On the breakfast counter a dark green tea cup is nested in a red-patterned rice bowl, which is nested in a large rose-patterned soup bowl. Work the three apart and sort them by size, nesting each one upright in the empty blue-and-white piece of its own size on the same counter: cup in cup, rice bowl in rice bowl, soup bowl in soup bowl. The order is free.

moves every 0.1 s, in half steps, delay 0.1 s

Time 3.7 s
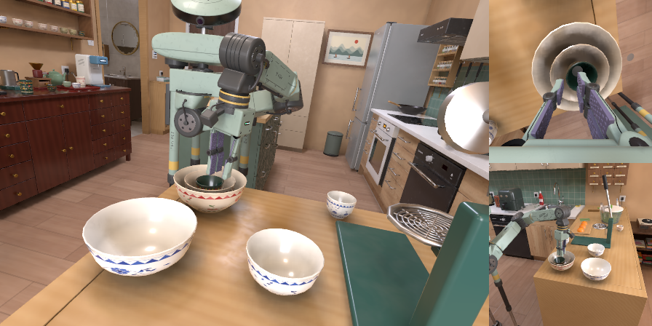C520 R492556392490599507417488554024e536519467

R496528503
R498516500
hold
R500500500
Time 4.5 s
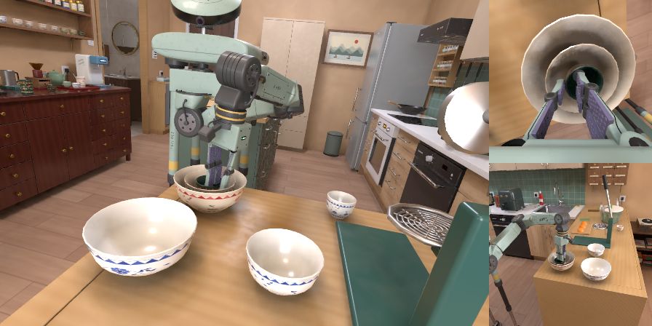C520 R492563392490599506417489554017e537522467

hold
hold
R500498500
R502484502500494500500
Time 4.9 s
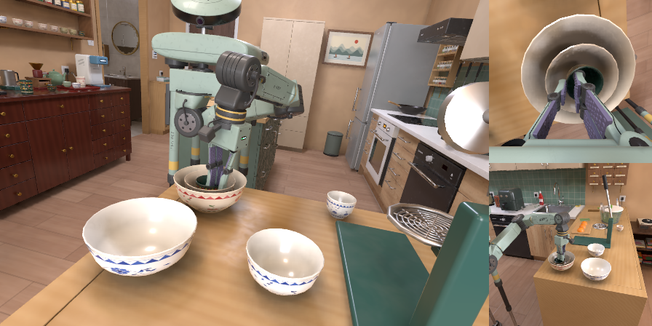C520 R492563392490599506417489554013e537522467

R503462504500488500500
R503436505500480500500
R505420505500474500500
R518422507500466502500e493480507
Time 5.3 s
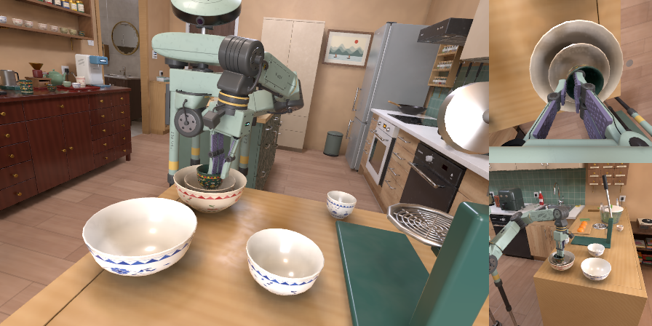C520 R492554393490599505411489545013e536518469

R534434505500462502500e500494510
R554456505500460500500
R564478505502462500500e507500523
R575492507502460500500e512508528
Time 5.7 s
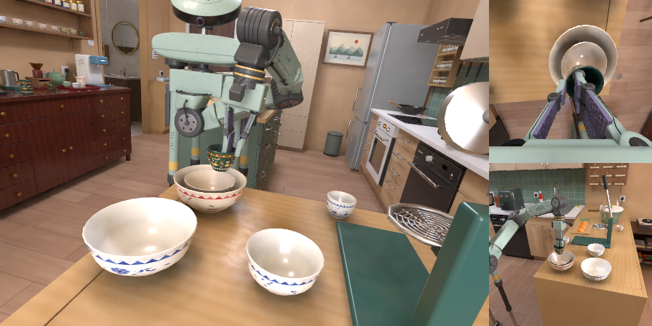C520 R500542394488599502403488520013e536514471

R579502507500462500500
R581504506500462498500
R578502505500462498500
R578502505500460500500
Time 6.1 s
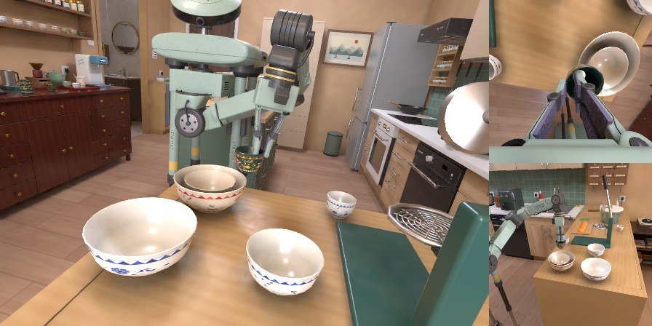C520 R516542395488599499401488493013e538515478

R581504506500460500500
R581504506500462500500
R581502506500462498500
R578502505500462498500
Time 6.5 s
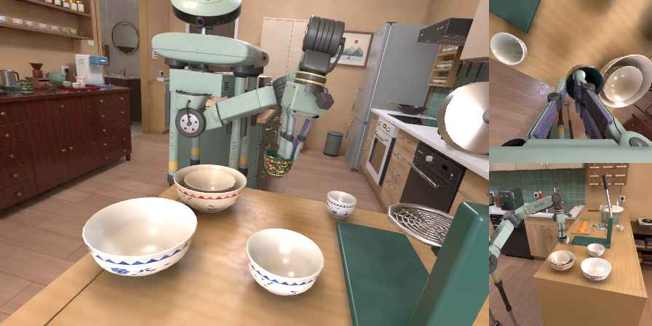C520 R533542396488599496407488466013e539515482

R580502504500460498500
R578504505500462500500
R581504506500460500500
R581504506500460498500
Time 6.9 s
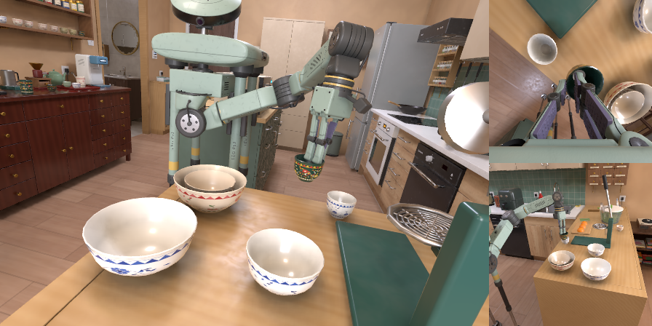C520 R549543397490599493420488441013e539515484

R577504507500462498500
R566510505500462498500
R554518505500462500500
R535526503500468500500
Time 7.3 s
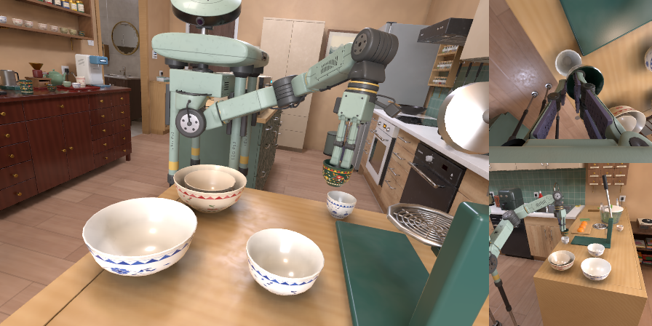C520 R564545398493599490439488421013e539515483

R519528502500474498500
R506522501500484498500
R500512502500492500500
hold
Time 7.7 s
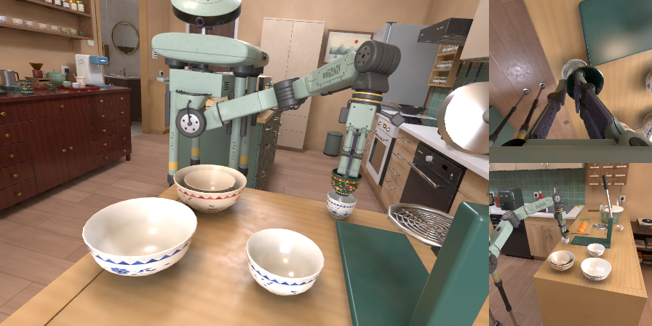C520 R568550398495599489453488413013e540517485

hold
R500500500
hold
R500502500
R503516504
R505530507
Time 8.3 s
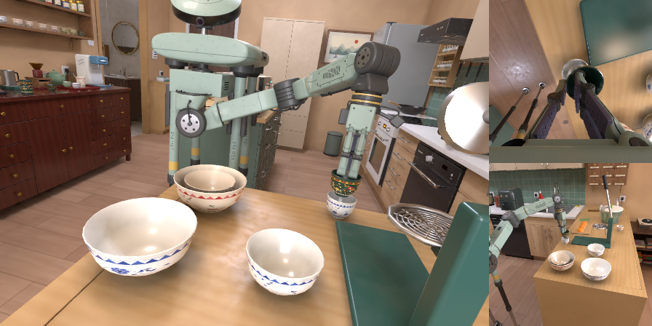C520 R568550399495599490453488413013e540517485

R505532505498498500500
R500524502
hold
R500504500
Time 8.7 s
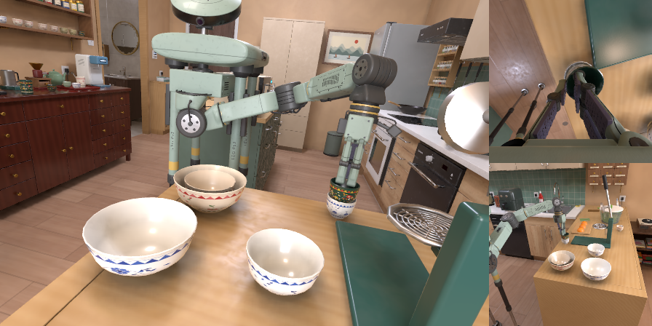C520 R568556399495599489454488412013e542520488

R500500500
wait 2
R500502500
R500506500
R500510500
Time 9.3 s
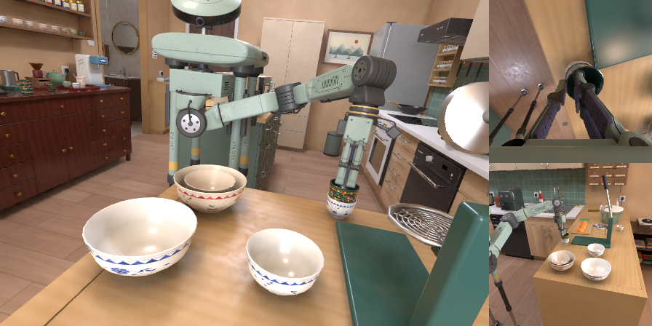C520 R568557399495599489454487412013e542521488

R500510500
R500508500
R500508500
R500508500
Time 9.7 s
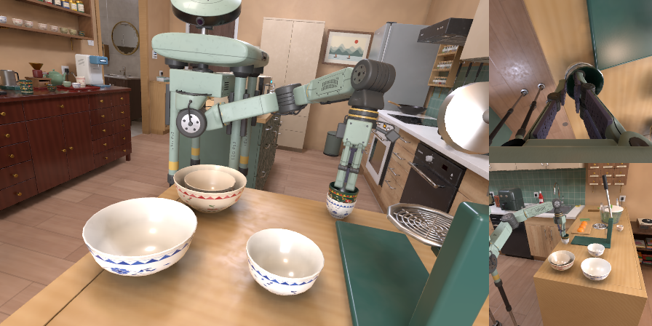C520 R568559399495599489454488412013e542521489

R500510500
hold
R500500500
hold
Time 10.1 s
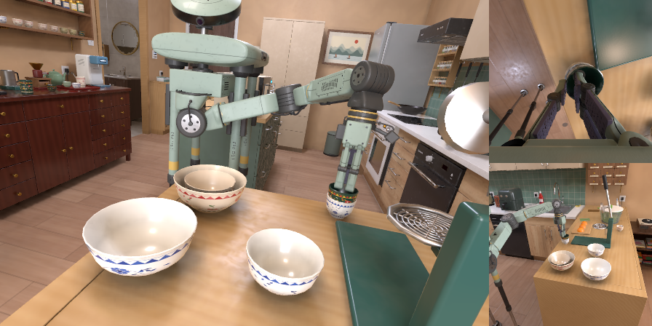C520 R568559400495599488454487412013e543522489

hold
hold
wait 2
R500500500500500500514
hold
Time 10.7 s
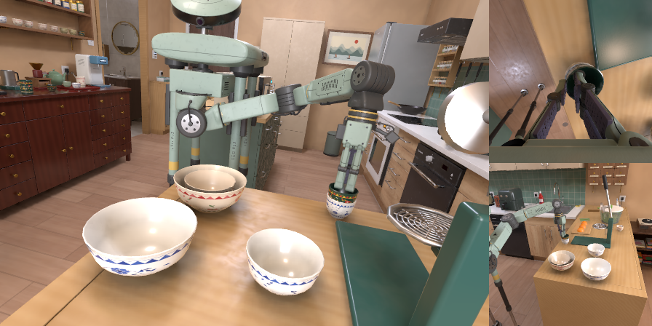C520 R568559400495599489454487412013e542522489

hold
hold
hold
hold
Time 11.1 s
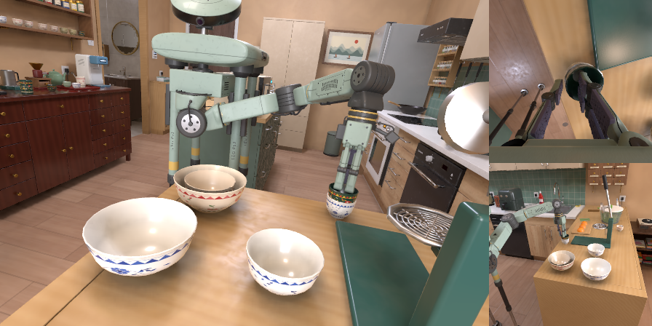C520 R568559400495599489454487412027e542522489

R500490500
R503468504
R493444504500508500500
R469426500498522502500
R442434493498540502490
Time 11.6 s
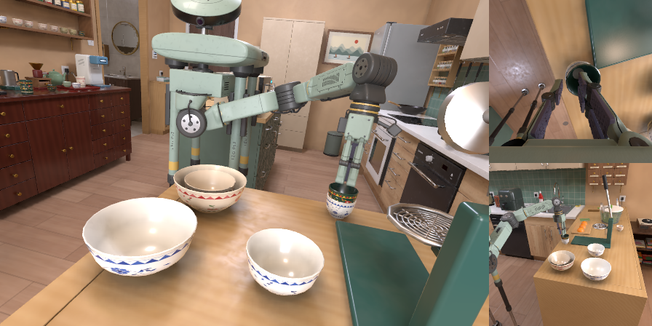C520 R568553400494599489452487413027e541519488

R419458484496556503500
R402484479497564505500
R397496476497566505500
R395498474497568505500
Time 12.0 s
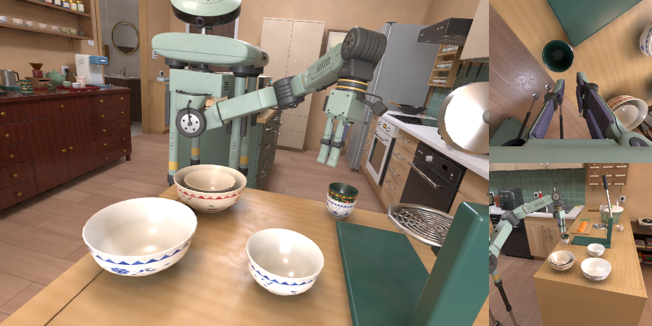C520 R553544398489599490425485435018e540516486

R397498476499568506500
R395498476499570506500
R395498474499570506500
R395498476500568508500
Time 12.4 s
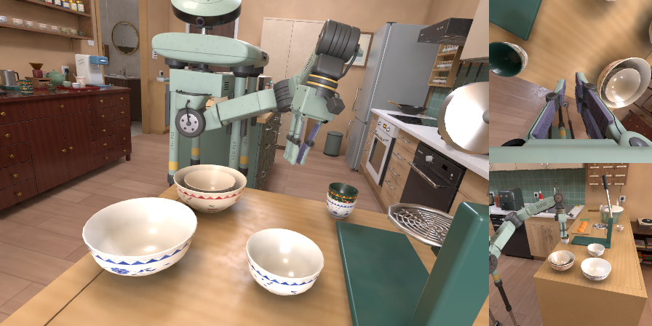C520 R532543393482598496404481478017e539518479

R395498476502568508500e482500440
R404504480501562506500e478486449
R422516485501548504500e482492463
R445526491501532504500
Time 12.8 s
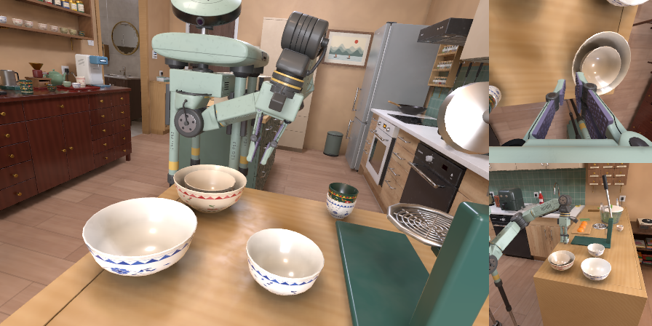C520 R510543388478597506406477525017e536518467

R471522496501516504500
R490512500
R500504500500500500500
hold
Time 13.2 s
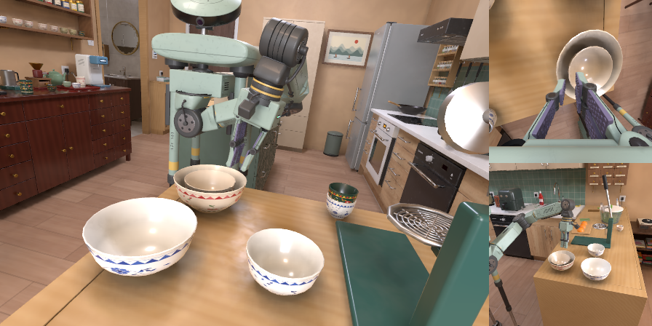C520 R503547387477597510411475538017e535520464

R500500500
hold
R498508502
R496530503498498500500
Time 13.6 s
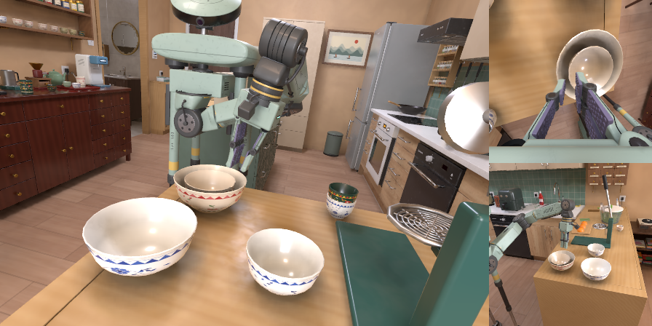C520 R503548387478597510411475538017e535520464

R493550504
R491556504
R489552504
R491538504
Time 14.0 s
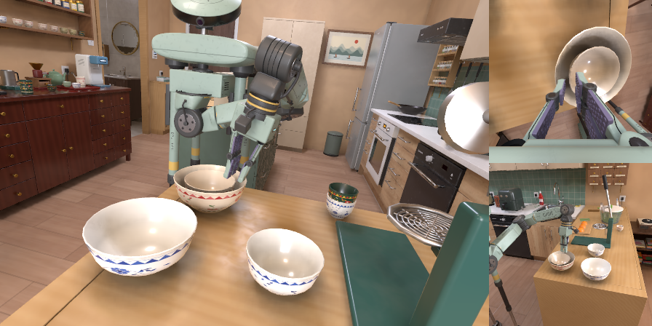C520 R501556388478597509411476538017e537524466

R495522503
R498510502
hold
hold
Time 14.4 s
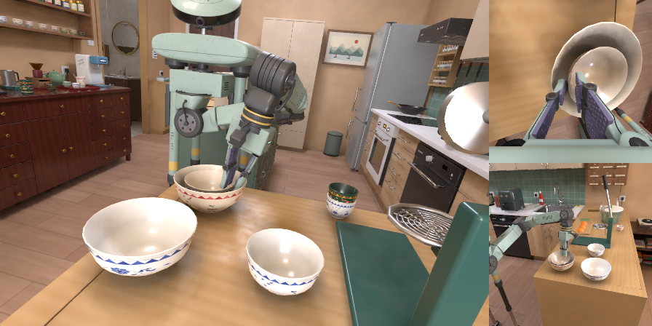C520 R500561389477597509411476538017e539526467

R500500500500500500483
hold
hold
hold
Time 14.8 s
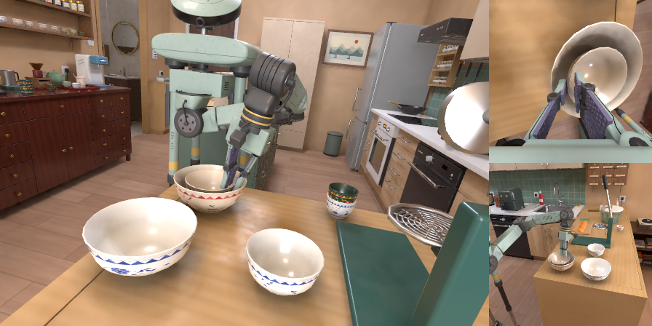C520 R500561389477597509411476538011e539526467

hold
hold
R502494500500498500500
R503476504500492500500
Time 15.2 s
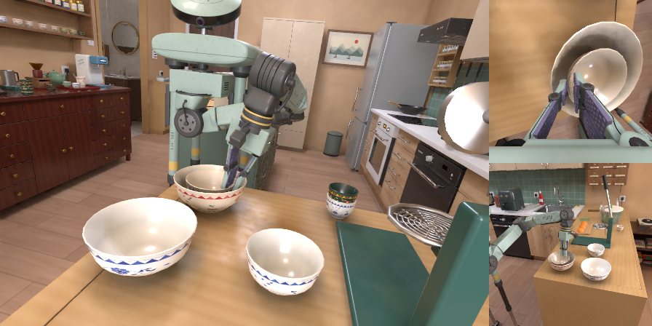C520 R500561389477597509411476538011e539526467

R502452508500486502500
R502424512500478502500
R505414507500470502500
R513420495500464500500
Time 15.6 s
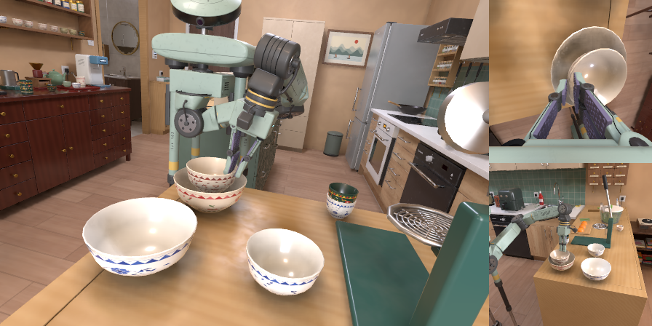C520 R501551390476597507407475527011e538522468

R519438482500460500500
R524460469500460500500e489484488
R527478460500460500500
R529494453500460500500e493504475
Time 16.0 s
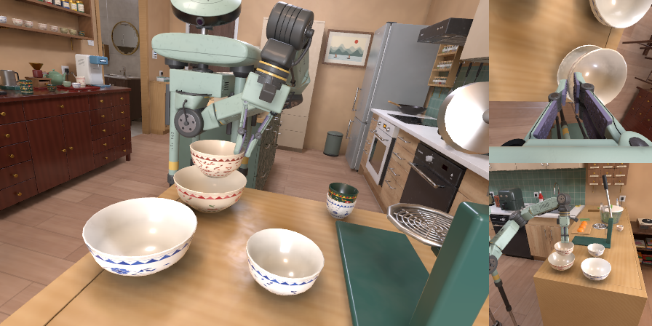C520 R505539386475597500403475500011e535515469

R531500451500460500500e491504475
R532502447500460500500
R534502446500458500500
R534502446498458500500
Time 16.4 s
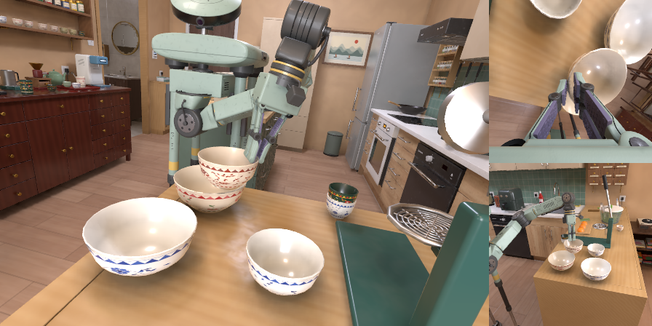C520 R511539375476597494407476472011e533515463

R533502449498460500500
R533502449498460500500
R533502449500460500500
R534502446498460500500
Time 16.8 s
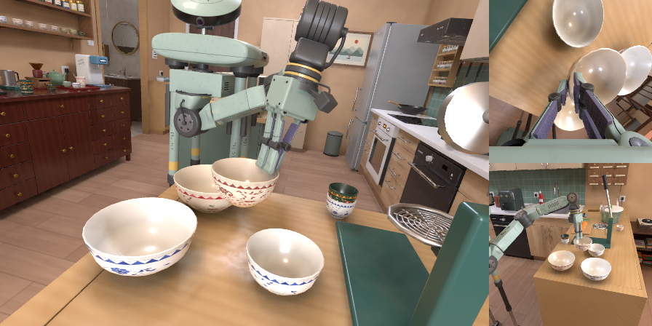C520 R518540365479597487419475446011e529514458

R532502447498460498500
R531502449498460498500
R527504452500460500500
R524510458500460500500
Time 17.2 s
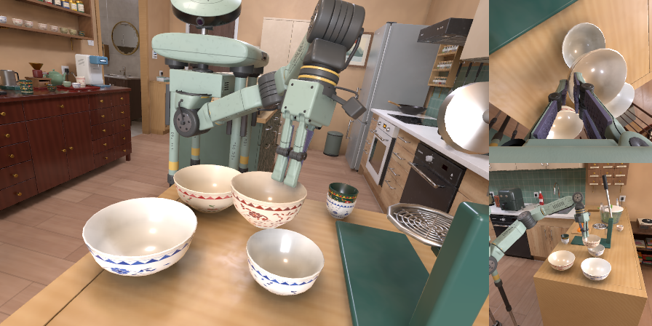C520 R524540354484597481438475426011e524513450

R518514468498462500500
R508516480498468498500
R500514492500476500500
R497510496500486500500
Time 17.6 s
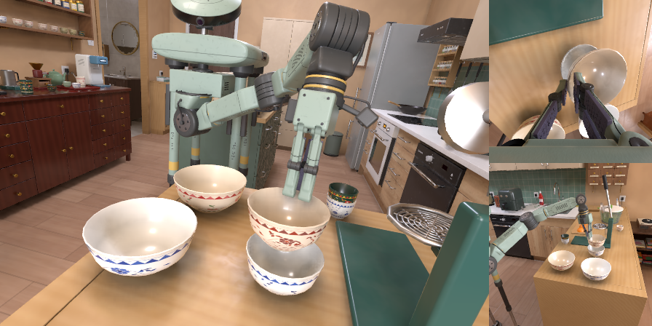C520 R527544348490597478458476413011e522514446

R500504500498494500500
R500500502498498500500
hold
R498498500
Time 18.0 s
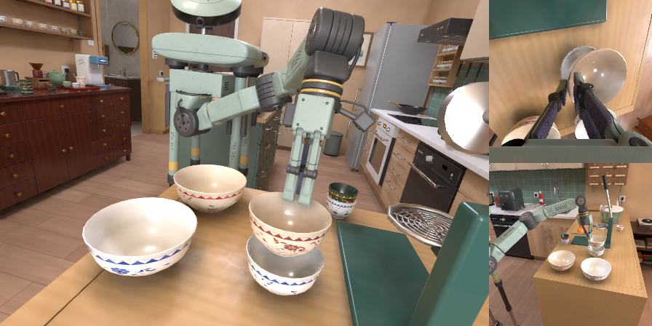C520 R527545348490597477462475411011e523514447

hold
R500504502
R505518503
R507530507498500498500
R507536505
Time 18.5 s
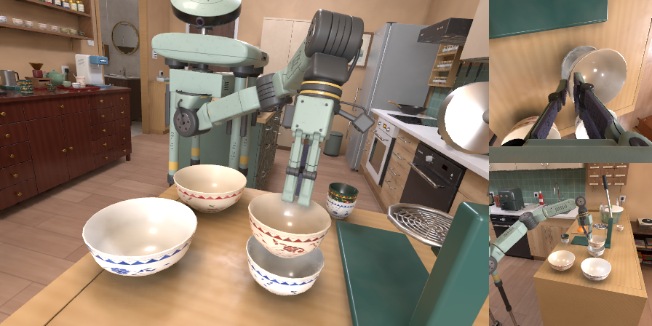C520 R527546348491597477462475411011e523514448

R505530503
R502524502
R500514502
R500506502500500500500
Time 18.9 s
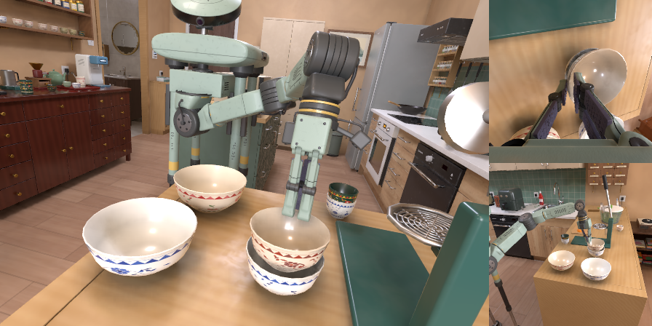C520 R528553349491597476462475411011e527517450

hold
hold
R500498500
R500500500
R500504500
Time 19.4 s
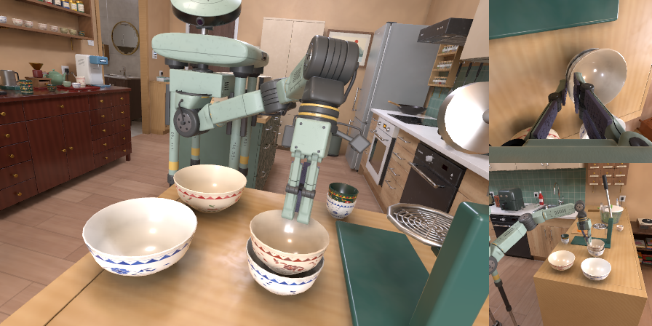C520 R528554349491597477462475411011e527517451

R500508500
R500510500
R500510500
R500508500
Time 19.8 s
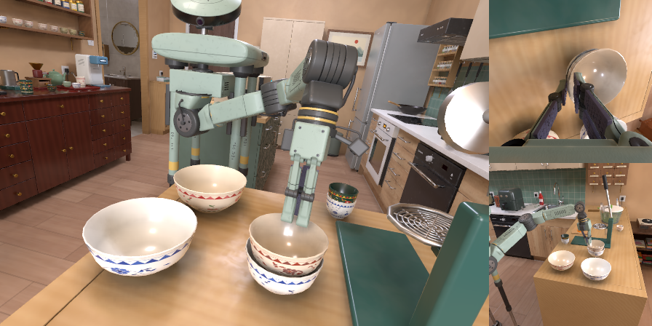C520 R528555349491597477462475411011e527518451

R500508502
R500508502
R500510500
R500508500
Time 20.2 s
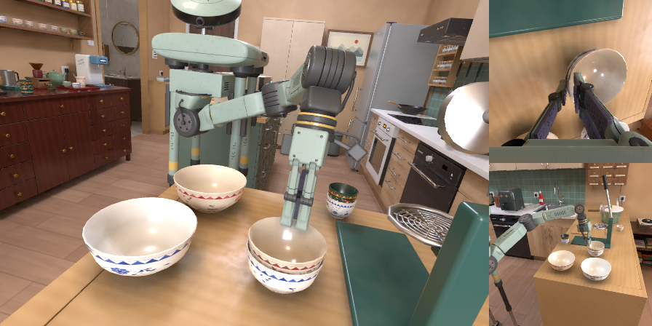C520 R528557349491597477462475411011e528519451

R500508500
hold
hold
hold
R502502500502500500514
